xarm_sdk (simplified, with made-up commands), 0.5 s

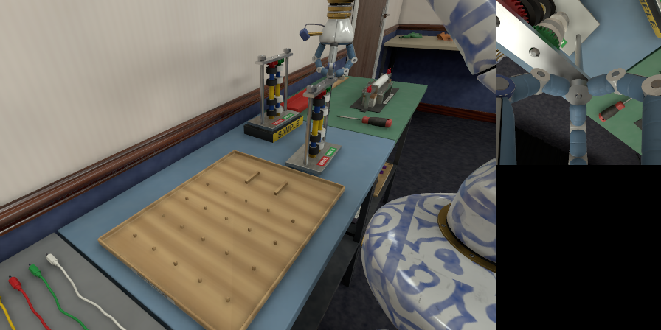R 461 -355 1008, 0 0 -100, 26 -96 0, 20, tips 0 -18 132, 16 9 132, -15 8 132. Base. Camera 184 442 1220, 50 -69 -52, -82 -57 -4
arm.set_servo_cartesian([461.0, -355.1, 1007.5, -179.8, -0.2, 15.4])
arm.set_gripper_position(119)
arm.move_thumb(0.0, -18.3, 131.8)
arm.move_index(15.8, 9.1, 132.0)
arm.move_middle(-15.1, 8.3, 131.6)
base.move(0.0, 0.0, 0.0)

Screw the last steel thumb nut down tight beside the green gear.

arm.set_servo_cartesian([461.0, -355.8, 1006.2, -179.8, 0.2, -43.8])
arm.set_gripper_position(30)
arm.move_thumb(0.0, -12.8, 128.8)
arm.move_index(7.9, 4.9, 127.3)
arm.move_middle(-7.4, 5.2, 127.6)
base.move(-0.1, -0.1, 0.0)
